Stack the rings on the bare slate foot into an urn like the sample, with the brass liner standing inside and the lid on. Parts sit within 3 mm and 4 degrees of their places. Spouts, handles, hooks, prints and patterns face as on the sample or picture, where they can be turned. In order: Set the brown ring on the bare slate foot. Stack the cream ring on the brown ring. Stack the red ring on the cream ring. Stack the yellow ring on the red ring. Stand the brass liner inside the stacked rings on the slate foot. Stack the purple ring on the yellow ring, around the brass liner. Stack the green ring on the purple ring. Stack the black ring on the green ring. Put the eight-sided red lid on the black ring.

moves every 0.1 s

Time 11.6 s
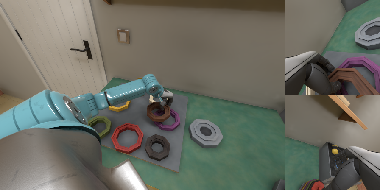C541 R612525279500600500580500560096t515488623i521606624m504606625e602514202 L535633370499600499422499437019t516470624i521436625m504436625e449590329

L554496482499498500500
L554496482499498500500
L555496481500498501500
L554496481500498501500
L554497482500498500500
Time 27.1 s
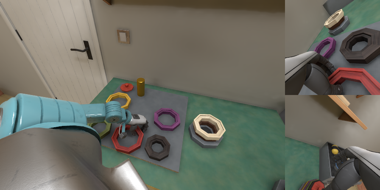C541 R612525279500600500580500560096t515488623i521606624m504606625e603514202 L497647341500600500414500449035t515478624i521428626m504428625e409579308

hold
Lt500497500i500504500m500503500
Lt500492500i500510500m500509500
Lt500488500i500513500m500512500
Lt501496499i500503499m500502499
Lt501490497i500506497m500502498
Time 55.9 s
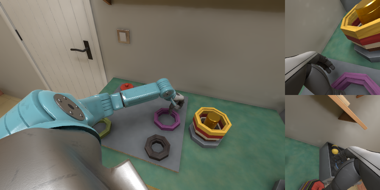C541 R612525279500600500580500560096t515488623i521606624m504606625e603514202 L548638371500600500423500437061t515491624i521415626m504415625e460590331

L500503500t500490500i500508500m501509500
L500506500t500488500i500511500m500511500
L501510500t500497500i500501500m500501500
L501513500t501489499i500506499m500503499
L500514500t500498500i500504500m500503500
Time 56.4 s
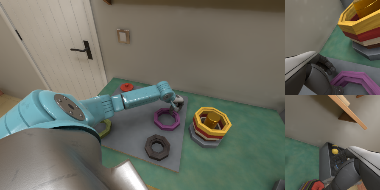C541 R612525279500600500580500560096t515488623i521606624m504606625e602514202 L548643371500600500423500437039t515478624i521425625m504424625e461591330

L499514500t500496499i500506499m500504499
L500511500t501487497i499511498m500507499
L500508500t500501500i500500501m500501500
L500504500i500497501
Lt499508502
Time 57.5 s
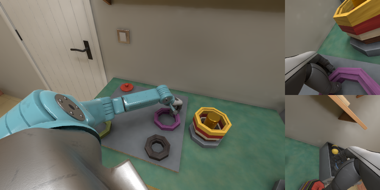C541 R612525279500600500580500560096t515488623i521606624m504606625e603514202 L548647371500600500423500437020t515471625i521437626m504437626e462593329

Lt501489496i500506497m500501498
Lt502479492i499511495m500504497
Lt502476491i499515495m500507497
Lt502478492i499515495
L501496500t503478492i500516495m500508498
L501489500
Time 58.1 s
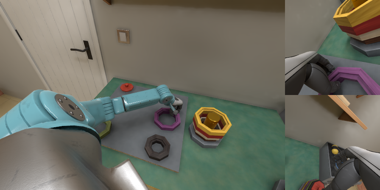C541 R612525279500600500580500560096t515488623i521606624m504606625e603514202 L548646371500600500423500437017t515469624i521437625m504436625e462593329

L500477501
L500465500
L501455500
L504449498499499501500
L510448496e512483513
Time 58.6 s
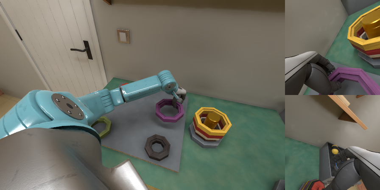C541 R612525279500600500580500560096t515488623i521606624m504606625e603514202 L549625371500600500423500436017t515469624i522438625m504437625e461587333

L519451492499498501500e522485511
L528459489499498501500
L537469485498499501500
L544480483498499502500
L548489481
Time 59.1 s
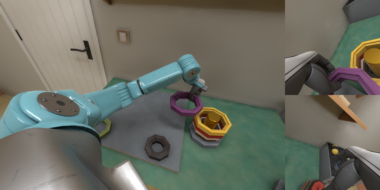C541 R612525279500600500580500560096t515488623i521606624m504606625e603514202 L567609364498600498425497434017t515469624i522438625m504437625e479582335

L549496480499499501500
L549501479499498501500
L547504480
L544506482
L534507486
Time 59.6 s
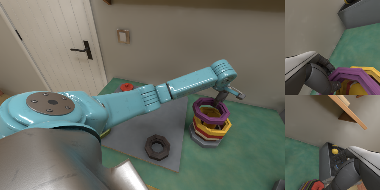C541 R612525279500600500580500560096t515488623i521606624m504606625e602514202 L591610354496600496426495433017t515469624i522438625m504437625e503578327

L522509491500500500500
L510508495
L503504498
Lt502476491m501506497
hold
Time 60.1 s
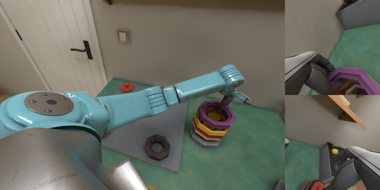C541 R612525279500600500580500560096t515488623i521606624m504606625e603514202 L595613352496600497426495433017t515469624i522438625m504437625e508577324

hold
L499505500500499501500
L499511500500499502500
L499513499
L499510499
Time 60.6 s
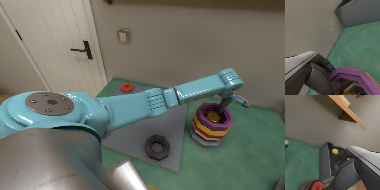C541 R612525279500600500580500560096t515488623i521606624m504606625e602514202 L595617352495600497427494432017t515469624i522438625m505436624e508578323

L500508499
L500507500
L500505500
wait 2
L499502500t502482494i498511496m500504499
L499501500t500494499i499504499m500502500
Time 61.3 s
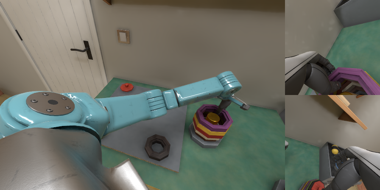C541 R612525279500600500580500560096t515488623i521606624m504606625e603514202 L595619352495600497427495432017t515469624i522438625m505437624e508579322

Lt500501500i501500500m500499500
Lt500501500i501499500
L500500500t500501500i501498500m500498500
L500499500t500501499i500497500m500497500
L500492500t500503499i500496500m500495500
L499482500m500497500
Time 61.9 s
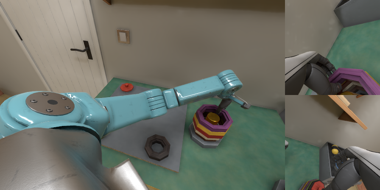C541 R612525279500600500580500560096t515488623i521606624m504606625e602514202 L595617352495600497427494432026t515474624i522433625m505432624e508579323

L493470501501499500500t500503500m500499501
L482464501501498500500i499499500
L466471502500495500500i499499500m500500501e474502518
L451485502500491500500e462510518
L443499502500487500500m500499500e456517514
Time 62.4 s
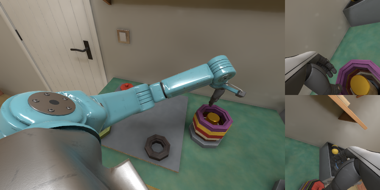C541 R612525279500600500580500560096t515488623i521606624m504606625e603514202 L579604352496600498434496425029t515476624i521431625m505432625e498579329

L442507501500484500500e456518509
L443512501500482501500
L443513502500481501500
L443513502500480501500
L442514502500480501500
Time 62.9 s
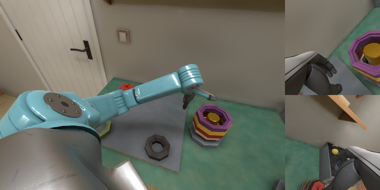C541 R612525279500600500580500560096t515488623i521606624m504606625e603514202 L549609353497600497462496408030t515476624i521431625m505431625e475588332

L443514502500481501500
L443514502500481500500
L443514502501481500500
L442514502501481501500
L443513502500481501500e454494493
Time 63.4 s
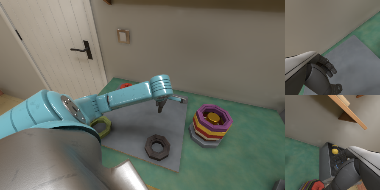C541 R612525279500600500580500560096t515488623i521606624m504606625e603514202 L519616354498600498495498400030t515476624i521431625m505431625e451590329

L443513502500481501500e455490491
L444513502500481501500e456489488
L444513502501481500500
L444513502501481500500
L443513501501481501500
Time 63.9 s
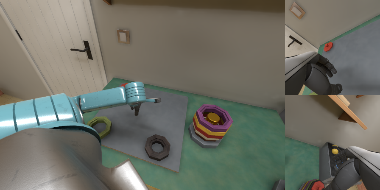C541 R612525279500600500580500560096t515488623i521606624m504606625e603514202 L489623356500600498529498404030t515476624i521431625m505431625e427585322

L444513501500481501500
L444513501500481501500
L443513502501481501500
L443514502501481501500
L443514502501483501500
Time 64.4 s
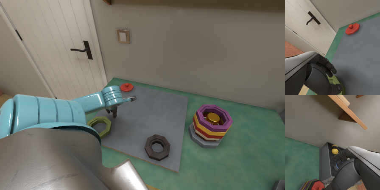C541 R612525279500600500580500560096t515488623i521606624m504606625e603514202 L460630357500600499560499420030t515476624i521431625m505431625e411583304

L444515501500486501500e480496465
L447515501500490501500e481492468
L452515501501494500500e485492470
L464513501501497500500
L477510501
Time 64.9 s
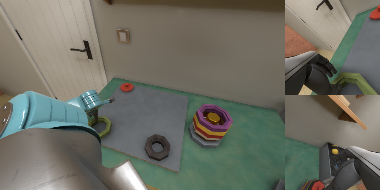C541 R612525279500600500580500560096t515488623i521606624m504606625e603514202 L436637357500600500570500429030t515476624i521431625m505431625e402580288

L490505501
L497502500
hold
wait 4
L501501500
hold
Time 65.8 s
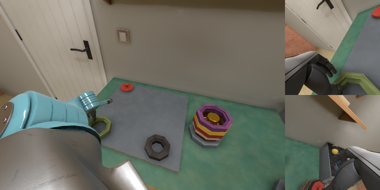C541 R612525279500600500580500560096t515488623i521606624m504606625e602514202 L434638357500600500570500429030t515476624i521431625m505431625e401580286

hold
hold
L500504500t500504500i500496500m500496500
L500510500
L499515500
L499517500
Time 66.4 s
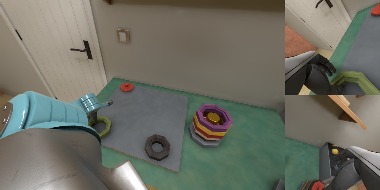C541 R612525279500600500580500560096t515488623i521606624m504606625e602514202 L434642357500600500570500429037t515479624i521428625m505427625e402581286

L500515500
L501512500
L500507500e500499502
Le499498502
hold
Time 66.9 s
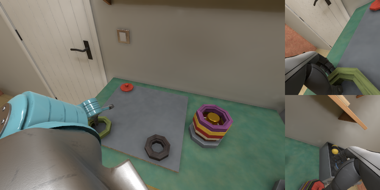C541 R612525279500600500580500560096t515488623i521606624m504606625e603514202 L434647357500600500570500428038t515479624i521427625m505427625e403583286

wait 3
L499500500
hold
L499500500
hold
hold
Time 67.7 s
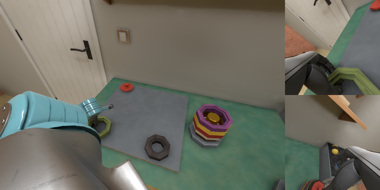C541 R612525279500600500580500560096t515488623i521606624m504606625e602514202 L434647357500600500570500429038t515479624i521427625m505427625e403582286

hold
Lt501495500i500505500m500505500
Lt501490500i500510500m500510500
Lt500489500i500511500m500511500
Lt500496500i500501500m499500500
Lt500496499i500503499m500500499
Lt501487496i499508497m500503498
Lt502479492i499515494m500507497
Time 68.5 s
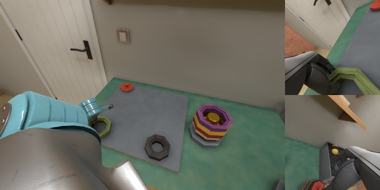C541 R612525279500600500580500560096t515488623i521606624m504606625e602514202 L434647357500600500570500429019t515470623i521436625m504435624e403582286

Lt502480493
L500495500t502479493i499516495m500508498
L500487500
L506478500
L517470500500501500500i500514495
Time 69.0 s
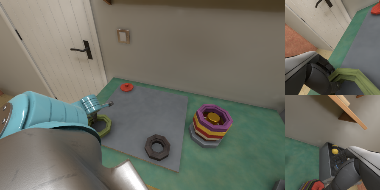C541 R612525279500600500580500560096t515488623i521606624m504606625e603514202 L435640357500600500570500429018t515470624i520437625m504437624e402581286

L531468499500503500500e504498519
L544473498499507500500e509500529
L552480498499511500500e513502534
L555484498499515500500t503477492e516501536
L555486498499517499500e518499537
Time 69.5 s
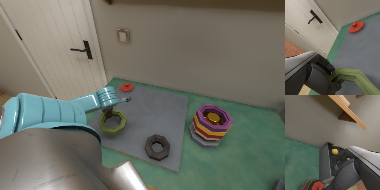C541 R612525279500600500580500560096t515488623i521606624m504606625e602514202 L460629356499600500555500417018t515471624i521438625m504437624e408582301

L556487498499519499500
L556487498499519499500
L556486498499519499500
L555487497499519499500
L555487498499519500500
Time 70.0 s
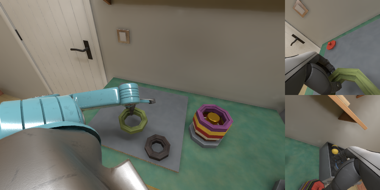C541 R612525279500600500580500560096t515488623i521606624m504606625e602514202 L489622355499600500524500403018t515471624i521438625m504437624e421581320

L556487498498519499500
L557487498498519499500
L557487497499520499500
L557487497499520499500
L556487498499519499500
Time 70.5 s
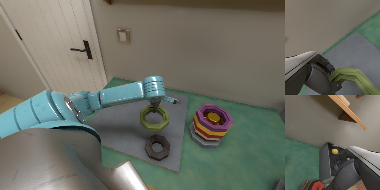C541 R612525279500600500580500560096t515488623i521606624m504606625e602514202 L519615354498600498489498401018t515471624i521438625m504437624e444586330

L556486498499519499500
L556486498499519499500
L556486497499519499500
L556487497499519499500
L556487498499520499500
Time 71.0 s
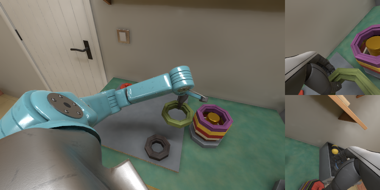C541 R612525279500600500580500560096t515488623i521606624m504606625e602514202 L548609352498600498456497410018t515471624i521438625m504437624e468587333

L556487498499520499500t501476491i500513496
L556487497499519499500
L556488497499517499500
L556490497499516499500
L554495498499512499500
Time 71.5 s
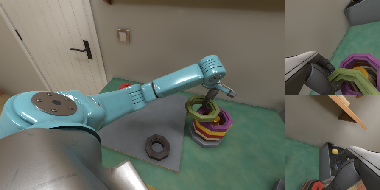C541 R612525279500600500580500560096t515488623i521606624m504606625e602514202 L578603351497600498430496429018t515470624i522438625m504437625e491581332

L552502498500508500500
L542507498500504500500
L528510498
L514510499
hold
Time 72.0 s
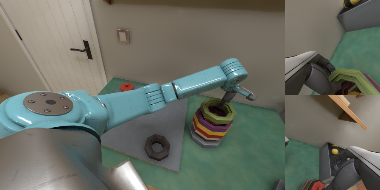C541 R612525279500600500580500560096t515488623i521606624m504606625e602514202 L594606350497600498426496433018t515470624i522438625m504437625e507576326

hold
hold
L499504501499499501500t503477491
L499508501
L499509500499499502500
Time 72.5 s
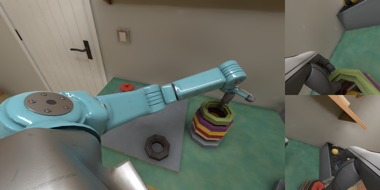C541 R612525279500600500580500560096t515488623i521606624m504606625e602514202 L593609350496600497427495432018t515470624i522437625m504437625e507577325

L500508500499498502500
L500507500
L500506500
L500506500
L500506500
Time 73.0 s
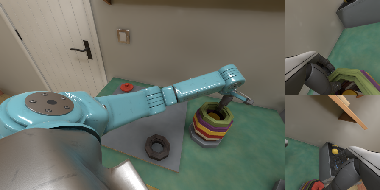C541 R612525279500600500580500560096t515488623i521606624m504606625e602514202 L593612351495600496428494431018t515470624i522438625m504437625e507578324

hold
L499503500499500501500
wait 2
Lt502488497i499506498m500503499
L500502499t500499500i500501500m500501500
Lt500501500i500499500m500499500e499497502
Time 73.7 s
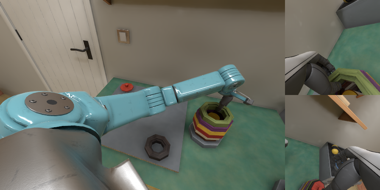C541 R612525279500600500580500560096t515488623i521606624m504606625e603514202 L593612351495600496428494431020t515472624i522438625m504437625e507578324

L499501500t500501499i500498500m500498500
L499501500t500501499i500497500m500497500
L500499500t500502500i500496500m500497500
L500493500t500508500i500489500m500492500
L498484499t500508501i500488501m500491501
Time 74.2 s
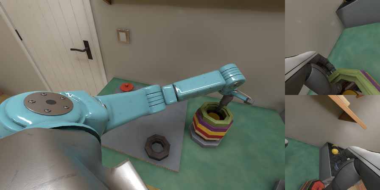C541 R612525279500600500580500560096t515488623i521606624m504606625e602514202 L593611351494600496428493431029t515476624i522432625m504432625e507576325

L490474496i500492501
L480469493500501500500i499498500m500497500
L466477487501503499500
L455490482500505499500
L448500479500506500500
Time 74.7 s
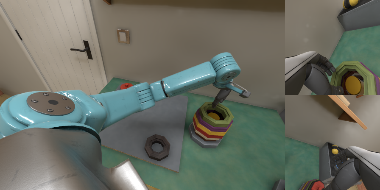C541 R612525279500600500580500560096t515488623i521606624m504606625e602514202 L580600345496600497425495434042t515482624i521425625m504425625e496579331

L447505479500506500500
L447508479500506500500
L448509479500507500500e446509506
L449513479500507500500
L450517479500506499500
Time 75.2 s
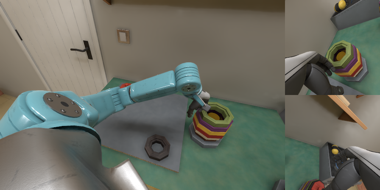C541 R612525279500600500580500560096t515488623i521606624m504606625e603514202 L553604335497600499418497443042t515482624i521425625m504425625e469586334

L453525481500506499500
L458532483500506500500
L465540486500506500500
L472545488500506499500
L480547491500505499500
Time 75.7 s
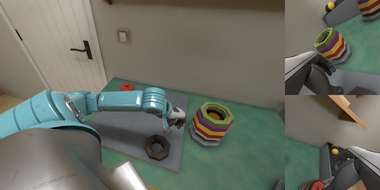C541 R612525279500600500580500560096t515488623i521606624m504606625e603514202 L533622327499600500412499452042t515482624i521425625m504425625e441585330

L486546494500504500500
L492536497
L496524499
L498512500
hold
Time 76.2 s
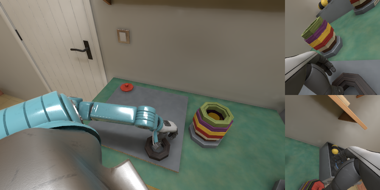C541 R612525279500600500580500560096t515488623i521606624m504606625e602514202 L528638325499600500411499455042t515482624i521425625m504425625e434587325

L500500500
hold
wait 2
L501504500
L501510500500499499500
L501515501
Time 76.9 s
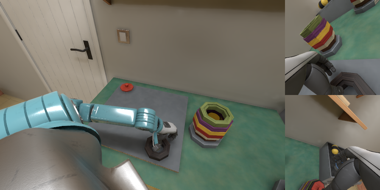C541 R612525279500600500580500560096t515488623i521606624m504606625e602514202 L529641325500600500411500454042t515482624i521425625m504425625e434588324

L500517501
L500515500
L500512499
L500507500
hold
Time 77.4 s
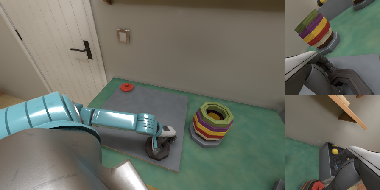C541 R612525279500600500580500560096t515488623i521606624m504606625e602514202 L529647325500600500411500454042t515482624i521425625m504425625e434590322

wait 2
Lt500493500i500504500m500505500
Lt500488500i500510500m500511500
Lt500488500i500511500m500512500
Lt500499500i500506500m500505500
Lt501499499i500499500m500501499
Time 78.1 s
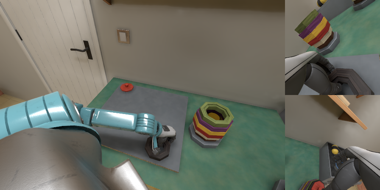C541 R612525279500600500580500560096t515488623i521606624m504606625e602514202 L529647325500600500411500454027t515475625i521434625m504434626e434590322

Lt501488497i500504499m500503499
Lt502478494i500510497m500506498
Lt502474491i500515495m501508497
L500496500m501509496
L500488500i499516495m501510496
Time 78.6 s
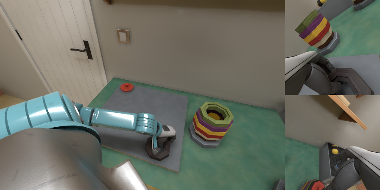C541 R612525279500600500580500560096t515488623i521606624m504606625e602514202 L529646325500600500411500454023t515472624i522434625m504434625e434590322

L500475500
L501462500t502475492
L503452501499499500500
L506447502499497500500
L512447504500495500500e522493516
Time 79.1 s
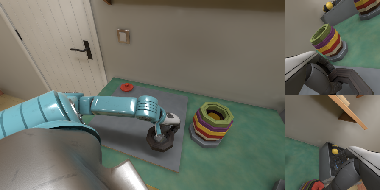C541 R612525279500600500580500560096t515488623i521606624m504606625e603514202 L530624326501600500412500452023t515472624i521434625m505434625e436585328

L520450508500494501500
L530456512500494501500
L539464515500495501500
L545473516500495500500
L549480518500494500500
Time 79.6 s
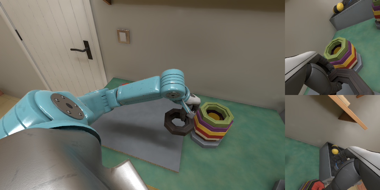C541 R612525279500600500580500560096t515488623i521606624m504606625e602514202 L549604333500600499418499443023t515472625i521434625m505434625e461586333

L550486519500494500500
L551490519500494500500
L552492520500494500500
L553493520500495500500
L551495520500495499500
